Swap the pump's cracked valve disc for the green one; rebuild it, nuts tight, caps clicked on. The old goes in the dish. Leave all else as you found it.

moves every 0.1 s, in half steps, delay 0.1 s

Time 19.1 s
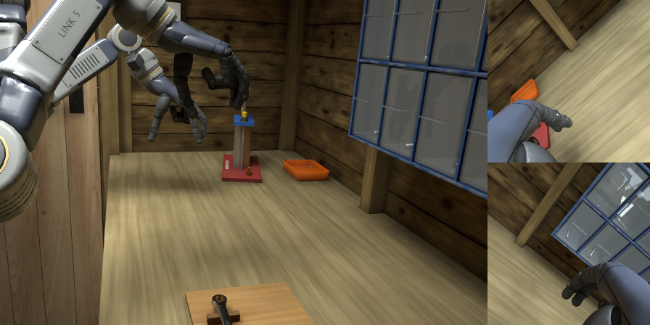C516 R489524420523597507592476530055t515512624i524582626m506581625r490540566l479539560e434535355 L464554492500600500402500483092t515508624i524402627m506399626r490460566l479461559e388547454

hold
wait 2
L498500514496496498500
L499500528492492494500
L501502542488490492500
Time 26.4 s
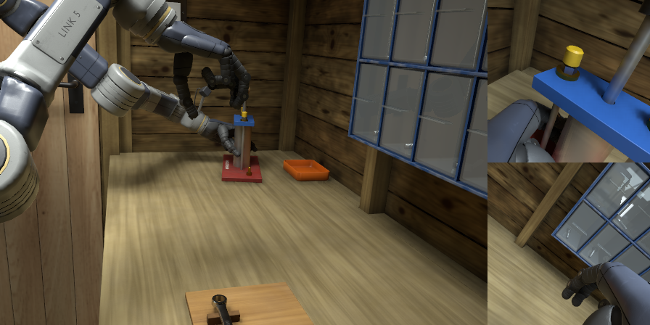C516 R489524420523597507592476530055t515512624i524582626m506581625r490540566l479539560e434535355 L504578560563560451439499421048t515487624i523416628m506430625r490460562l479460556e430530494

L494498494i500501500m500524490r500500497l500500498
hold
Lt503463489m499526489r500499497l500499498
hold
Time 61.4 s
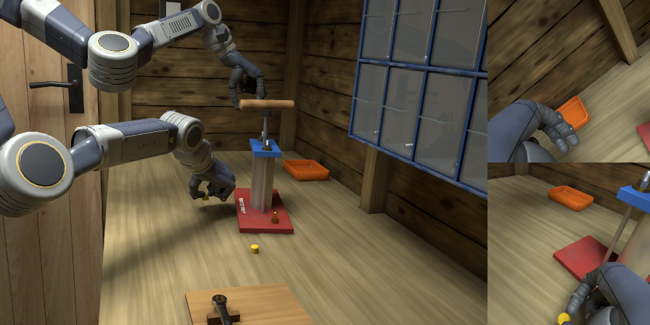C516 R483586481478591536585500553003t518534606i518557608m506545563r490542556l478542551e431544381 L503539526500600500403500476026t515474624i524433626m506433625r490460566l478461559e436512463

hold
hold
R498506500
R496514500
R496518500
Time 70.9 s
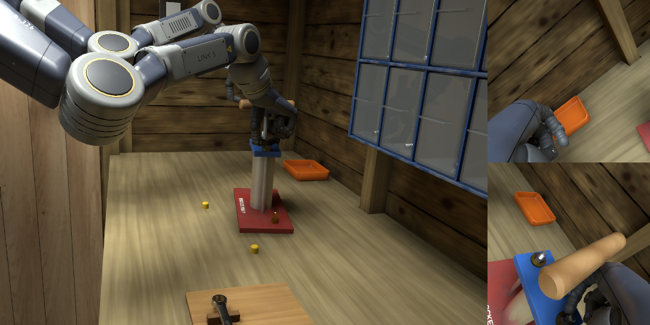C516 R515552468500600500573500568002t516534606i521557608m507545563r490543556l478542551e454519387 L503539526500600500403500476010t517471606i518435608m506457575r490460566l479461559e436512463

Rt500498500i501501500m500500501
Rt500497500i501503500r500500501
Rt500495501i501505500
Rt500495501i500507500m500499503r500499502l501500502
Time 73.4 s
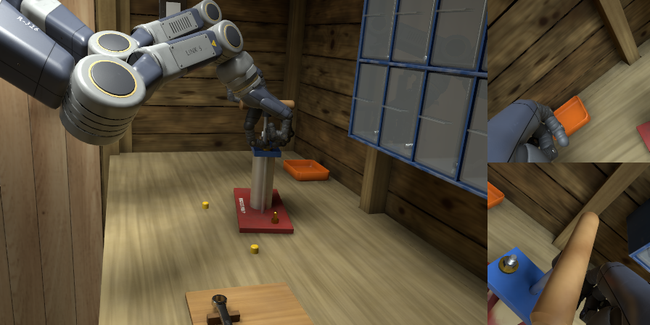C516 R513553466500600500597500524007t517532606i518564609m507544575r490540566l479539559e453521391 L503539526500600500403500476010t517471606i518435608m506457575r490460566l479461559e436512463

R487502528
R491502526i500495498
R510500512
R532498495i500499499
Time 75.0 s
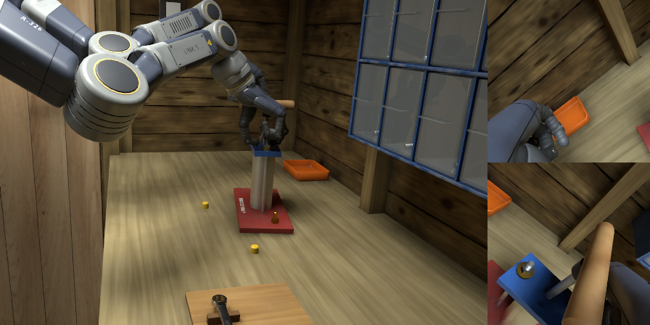C516 R512553471500600500597500524006t517532606i518562608m507544575r490540566l479539559e453519395 L503539526500600500403500476010t517471606i518435608m506457575r490460566l479461559e436512463

R529500483i500501500
R513500476
R507500470
R503500468t496502499
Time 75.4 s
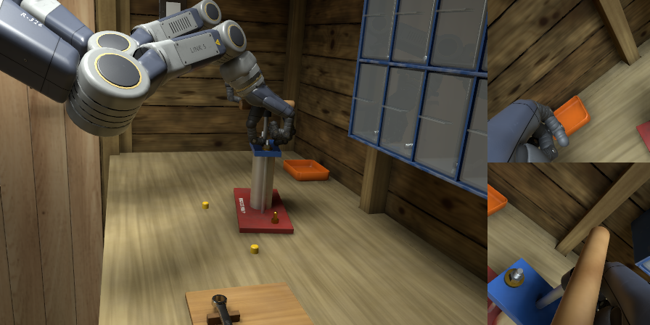C516 R516553469500600500597500525008t522530607i518562608m507544575r490540566l479539559e454519393 L503539526500600500403500476010t517471606i518435608m506457575r490460566l479461559e436512463

R489500478t495503498
R470502499t496503498
R469500515t499501500
R481498521
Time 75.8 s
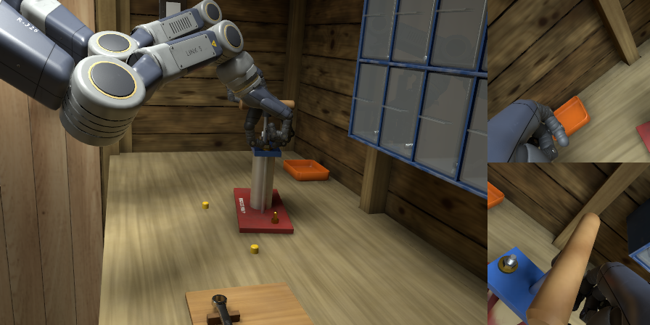C516 R514553466500600500597500524006t516532606i518564608m507544575r490540566l479539559e452521391 L504539525500600500403500476010t517471606i518435608m506457575r490460566l479461559e436512463

R485498530t501499501
R491500528i501495499
R512500510
R532498493i500498500
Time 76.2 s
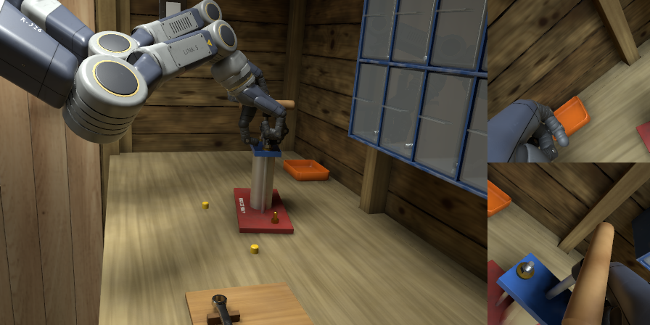C516 R512553471500600500597500524007t517531607i518562608m507544575r490540566l479539559e453519395 L503539526500600500403500476010t517471606i518435608m506457575r490460566l479461559e436512463

R529498483e508486496
R513498478i499501500e504494486
R507500470t499502499i500501500
R503500468t496503498
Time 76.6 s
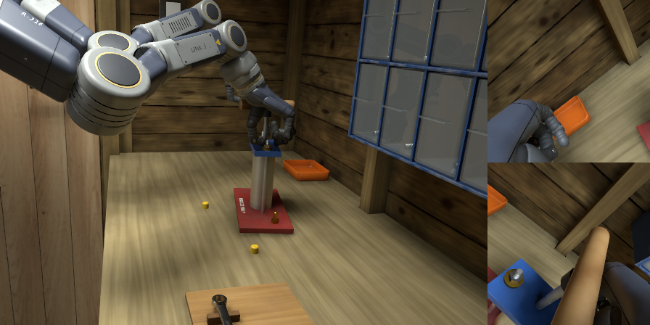C516 R516553469500600501597500525009t522529608i518562608m507544575r490540566l479539559e454518393 L503539526500600500403500476010t517471606i518435608m506457575r490460566l479461559e436512463

R487502476t495504498
R470502495t496504498
R470500513t499501500
R481498523
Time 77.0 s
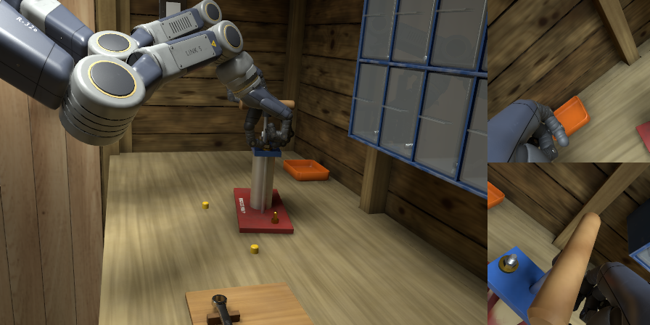C516 R514553466500600500597500524006t517533606i518563608m507544575r490540566l479539559e452521391 L504539525500600500403500476010t517471606i518435608m506457575r490460566l479461559e436512463

R485498530t501499501
R487498528t501499500i501495498
R491498516
Ri500498499
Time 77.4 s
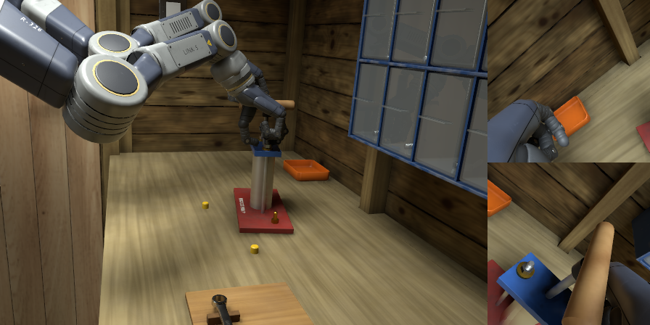C516 R511553471500600500597500524006t517532606i518562608m507544575r490540566l479539559e453520395 L503539526500600500403500476010t517471606i518435608m506457575r490460566l479461559e436512463

Ri499500500
hold
hold
Ri500501500
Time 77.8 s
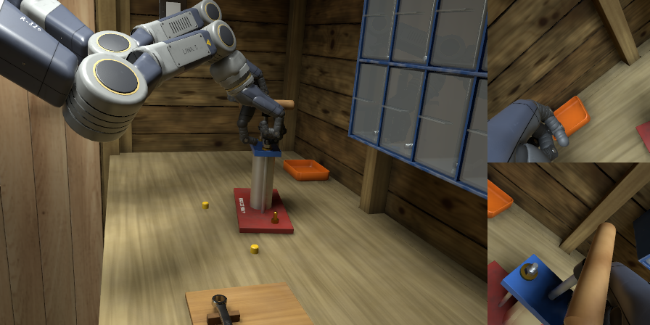C516 R511553471500600500597500524006t518532606i518562607m507544575r490540566l479539559e453520395 L503539526500600500403500476010t517471606i518435608m506457575r490460566l479461559e436512463

hold
hold
hold
R518496497
R534496491
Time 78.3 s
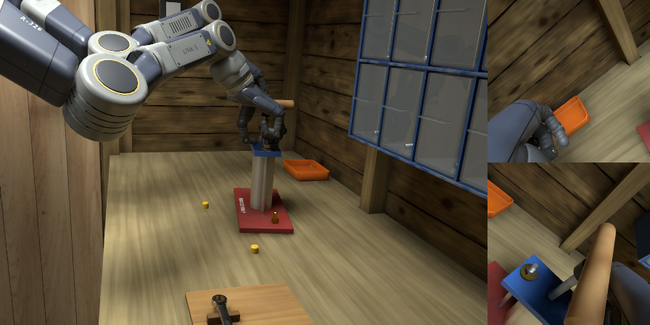C516 R512553471500600500597500524006t518532606i518562607m507544575r490540566l479539559e453519395 L503539526500600500403500476010t517471606i518435608m506457575r490460566l479461559e436512463

R527498485
R511500478
R507500470
R503500466t496502499
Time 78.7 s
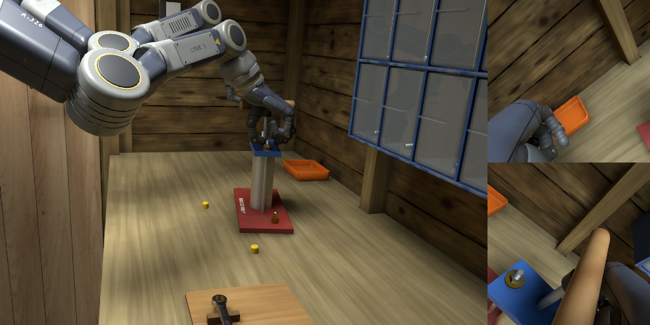C516 R516552469500600500597500525008t521530607i518562607m507544575r490540566l479539559e453519394 L503539526500600500403500476010t517471606i518435608m506457575r490460566l479461559e436512463

R489500476e499506482
R472500493t495503498e498506490
R470500513t499501500
R481500521t501500500i500499500
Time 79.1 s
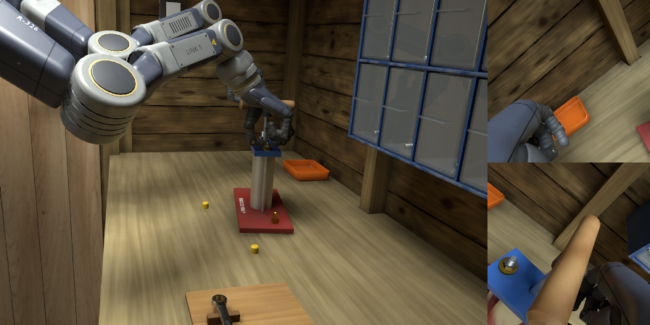C516 R514552466500600500597500524007t516532606i518564608m507544575r490540566l479539559e453520391 L504539525500600500403500476010t517471606i518435608m506457575r490460566l479461559e436512463

R485500530
R491500528i501495499
R510500512
R532498495
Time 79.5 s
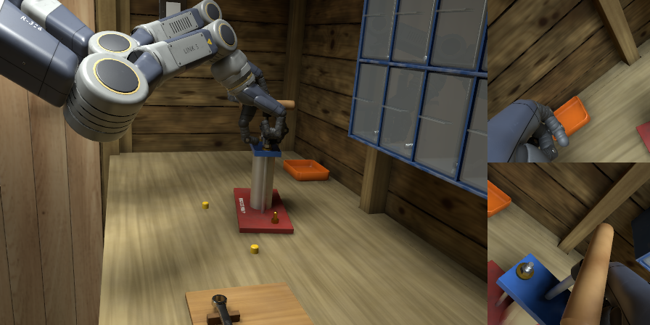C516 R512553471500600500597500524006t518532606i518562608m507544575r490540566l479539559e453519395 L503539526500600500403500476010t517471606i518435608m506457575r490460566l479461559e436512463

R529498483i500501500
R513500476
R505500470t498501500
R501500468
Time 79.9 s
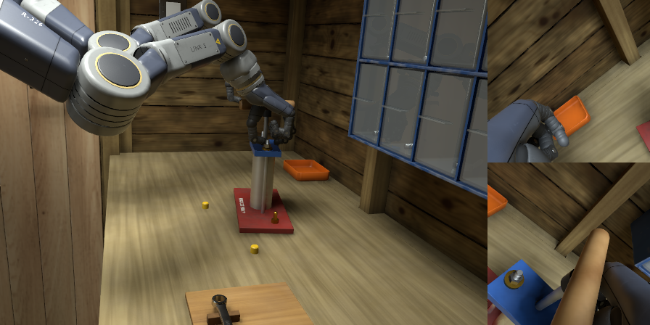C516 R516552469500600501597500525007t522531607i518562608m507544575r490540566l479539559e453519394 L503539526500600500403500476010t517471606i518435608m506457575r490460566l479461559e436512463

R487502476
R472502491t494503498
R472500511t498501499
R481498521t500501500i500499500
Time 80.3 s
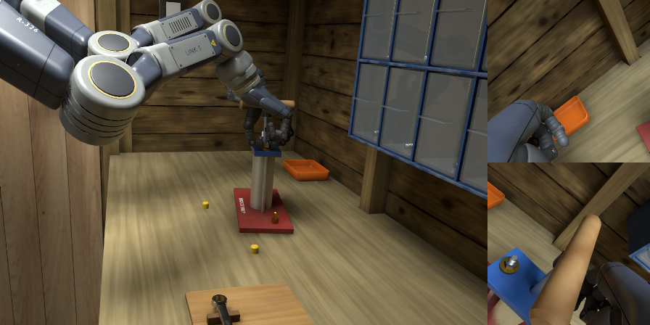C516 R514552466500600500597500524007t516532606i518564608m507544575r490540566l479539559e452521391 L504539525500600500403500476010t517471606i518435608m506457575r490460566l479461559e436512463

R485500530t501499500e505488520
R489500528i500495499
R512498510i501495498
R532498493i500499499
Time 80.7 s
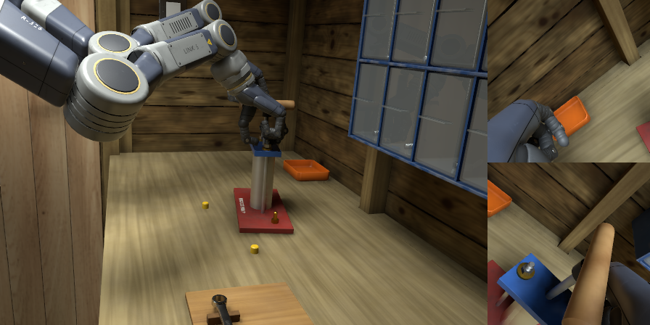C516 R512553471500600500597500524006t517532606i518562608m507544575r490540566l479539559e453519395 L503539526500600500403500476010t517471606i518435608m506457575r490460566l479461559e436512463

R529500483
R513500478
R507498470t499502500
R503500468t496502500
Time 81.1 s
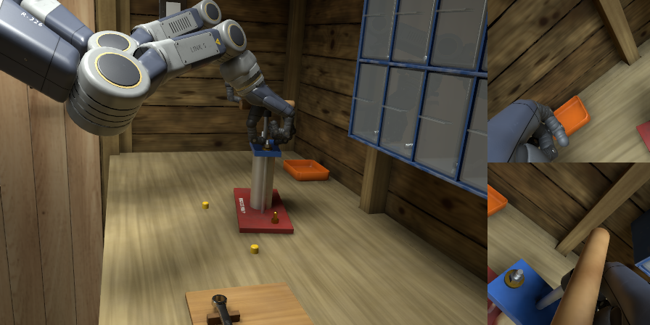C516 R516552469500600500597500525008t521530607i518562607m507544575r490540566l479539559e454518394 L503539526500600500403500476010t517471606i518435608m506457575r490460566l479461559e436512463

R489502476t495503499
R470502495t496504498
R470500513t499501499
R481498523t501500500
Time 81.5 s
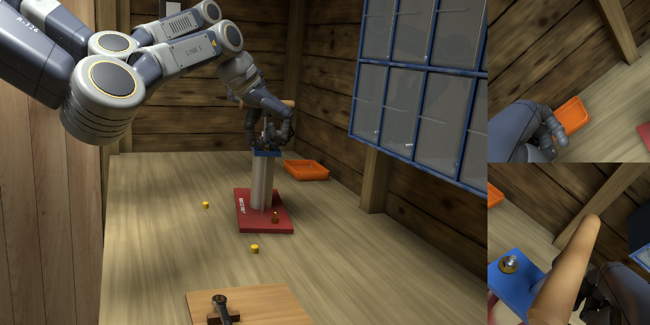C516 R514553466500600500597500524006t516533606i518564608m507544575r490540566l479539559e452521391 L504539525500600500403500476010t517471606i518435608m506457575r490460566l479461559e436512463

R485498532
R489498528i501496499
R510498510i501495499
R532498493i500499500
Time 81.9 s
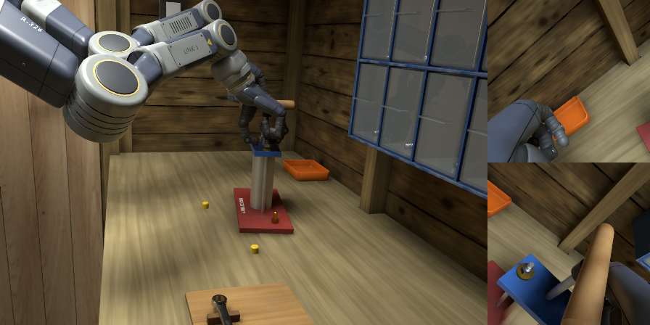C516 R512553471500600500597500524006t518532606i518562608m507544575r490540566l479539559e453519395 L503539526500600500403500476010t517471606i518435608m506457575r490460566l479461559e436512463

R529500483e508486496
R513500478
R507500472
R503500468t496502499
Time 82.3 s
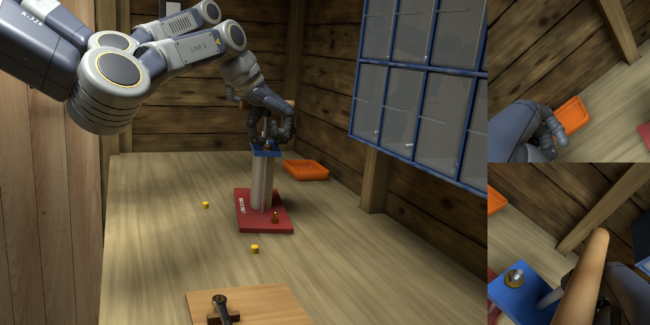C516 R516552469500600501597500525008t522530607i518562608m507544575r490540566l479539559e454518394 L503539526500600500403500476010t517471606i518435608m506457575r490460566l479461559e436512463

R487500476
R470500493t495503498
R472500513
R481498521t500501500
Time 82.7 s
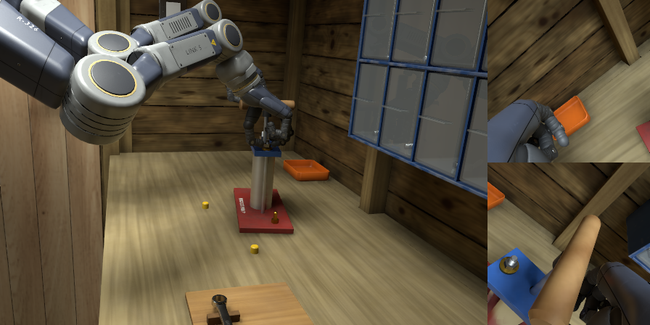C516 R514552466500600500597500524007t517532606i517564608m507544575r490540566l479539559e453520391 L504539525500600500403500476010t517471606i518435608m506457575r490460566l479461559e436512463

R483500529t501500500
R485500528i501496499
R489500518i501495498
Ri500498499
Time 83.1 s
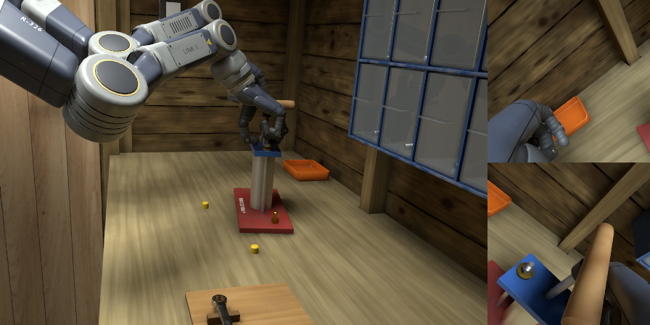C516 R511553471500600500597500524006t517532606i518563608m507544575r490540566l479539559e453520395 L503539526500600500403500476010t517471606i518435608m506457575r490460566l479461559e436512463

hold
Ri500501501
hold
hold
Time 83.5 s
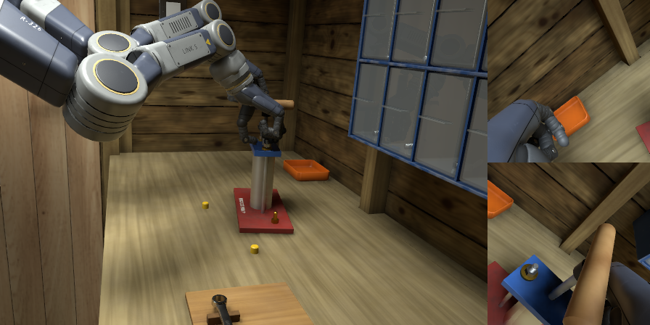C516 R511553471500600501597500524006t517532606i518562608m507544575r490540566l479539559e453520395 L503539526500600500403500476010t517471606i518435608m506457575r490460566l479461559e436512463

R518498495
R536498489t501499501
R531498483
R513500478
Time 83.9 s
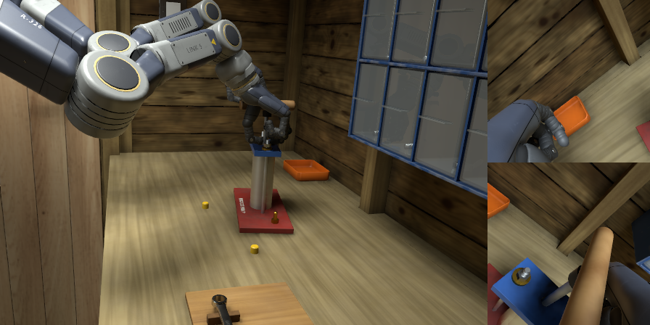C516 R516552470499600500597500524007t518531607i518562608m507544575r490540566l479539559e453518395 L503539526500600500403500476010t517471606i518435608m506457575r490460566l479461559e436512463

R507500470t498501499
R503500468t496502499
R487502476e499506480
R472502493t495503498
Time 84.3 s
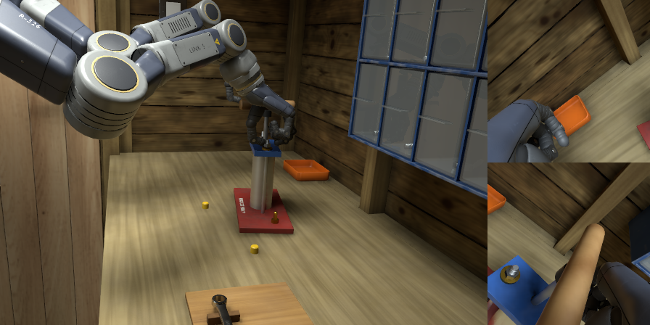C516 R516552466500600500597500524008t519530607i518562608m507544575r490540566l479539559e453520391 L503539526500600500403500476010t517471606i518435608m506457575r490460566l479461559e436512463

R472500511
R481498521t500501500
R485498530t501500500i500497498
R489498528
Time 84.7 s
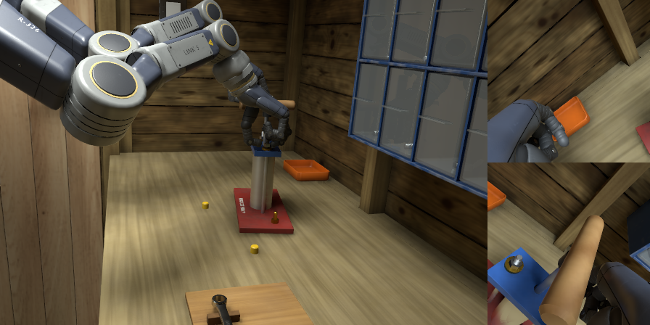C516 R513553468500600500597500524008t516532606i517566609m507544575r490540566l479539559e453520393 L504539525500600500403500476010t517471606i518435608m506457575r490460566l479461559e436512463

R512498510i501495498
R532498493i500499500
R529498483
R513498478
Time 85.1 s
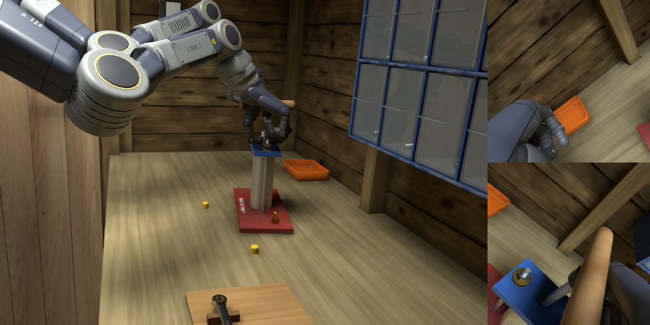C516 R516552470500600500597500524007t518531606i518561607m507544575r490540566l479539559e454518395 L503539526500600500403500476010t517471606i518435608m506457575r490460566l479461559e436512463

R509500470
R505500468t496502499
R489500476
R472502495t496503498
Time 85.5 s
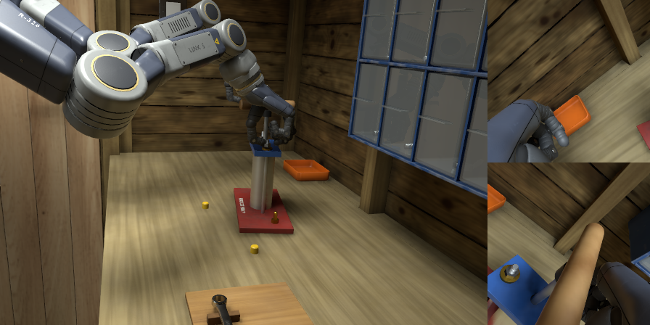C516 R516552466500600500597500524007t518531607i518562608m507544575r490540566l479539559e453520392 L503539526500600500403500476010t517471606i518435608m506457575r490460566l479461559e436512463

R472500513t499501499
R481498521
R485498530t501499500
R489498528t501499501e505488520
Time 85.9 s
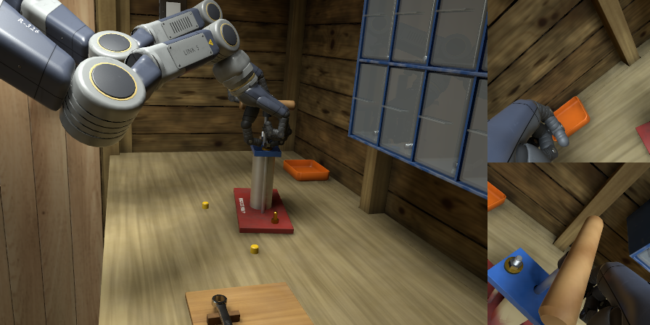C516 R513552468500600500597500524007t516532606i517565609m507544575r490540566l479539559e452520394 L504539525500600500403500476010t517471606i518435608m506457575r490460566l479461559e436512463

R512498510i501496499e510482512
R532498493i500499499
R529498483
R513498478
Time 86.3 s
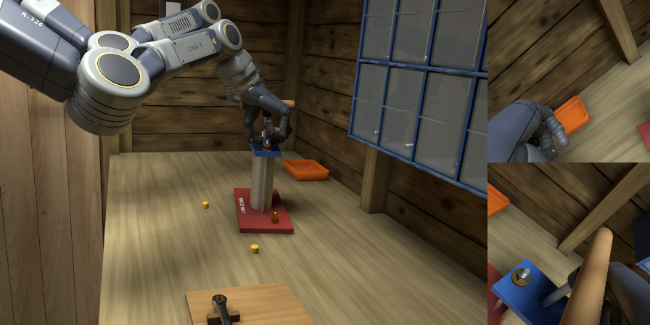C516 R516552470500600500597500524007t518530607i518562608m507544575r490540566l479539559e454518395 L503539526500600500403500476010t517471606i518435608m506457575r490460566l479461559e436512463

R507500470t498502499
R503500468
R489500478t495504498i500500501
R470500497t496504498
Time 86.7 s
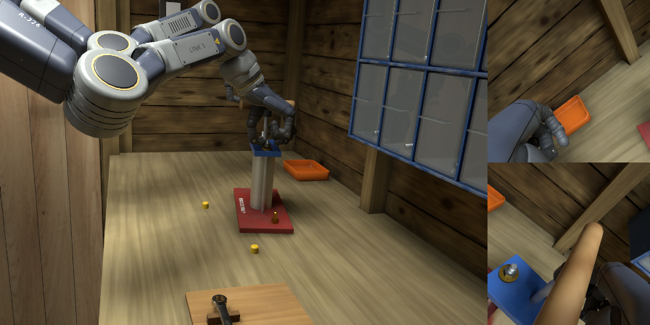C516 R517552466500600500597500524007t518530607i518562607m507544575r490540566l479539559e453519391 L503539526500600500403500476010t517471606i518435608m506457575r490460566l479461559e436512463

R470500513t499501499
R481498521t501500500
R485498530i500498499
R489500528t501499501i501496498
